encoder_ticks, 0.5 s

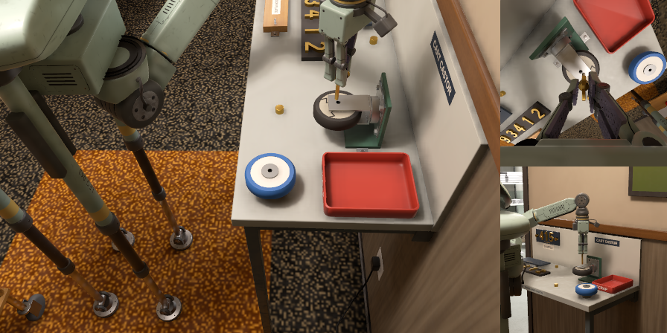R joints -54 118 65 95 58 109 -12, 663 -12 1036, 0 0 -100, -65 -76 0, 16. Torso joints 548. Camera 579 -626 1549, -11 60 -79, 99 7 -8
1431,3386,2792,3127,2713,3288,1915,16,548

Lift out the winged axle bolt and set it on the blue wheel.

1466,3393,2747,3265,2655,3246,1732,1,548
